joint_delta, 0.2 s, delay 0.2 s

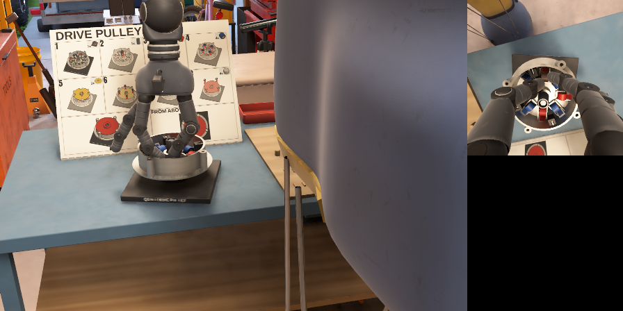R joints 91 -1 -108 97 -67 7 122, 571 241 87, -16 6 -99, 40 92 -1, 51, tips 0 -12 177, 15 13 178, -15 109 169. Torso joints 849. Camera -428 410 534, 87 -26 -42, -30 -95 -2

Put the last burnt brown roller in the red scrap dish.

R500500500500500500500492t500505498i500495498
